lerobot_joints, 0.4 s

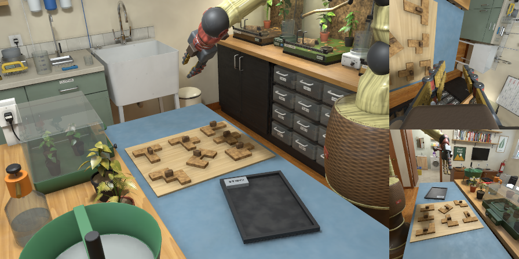R joints -20 8 40 71 -56 64 4, 713 23 1159, 38 -66 -65, 51 -43 74, 40. Torso joints 231. Base. Camera 560 1257 1524, 11 -89 -44, -99 -9 -6
{"j1.pos": -19.5, "j2.pos": 7.5, "j3.pos": 40.3, "j4.pos": 70.6, "j5.pos": -55.9, "j6.pos": 64.2, "j7.pos": 3.6, "grip.pos": 30, "t1.pos": 231.0, "forward.pos": 0.0, "left.pos": 0.0, "turn_left.pos": 0.0}

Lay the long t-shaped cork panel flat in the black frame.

{"j1.pos": -17.7, "j2.pos": 16.9, "j3.pos": 38.3, "j4.pos": 58.6, "j5.pos": -51.9, "j6.pos": 65.5, "j7.pos": 23.4, "grip.pos": 30, "t1.pos": 231.0, "forward.pos": 0.0, "left.pos": 0.1, "turn_left.pos": 0.0}
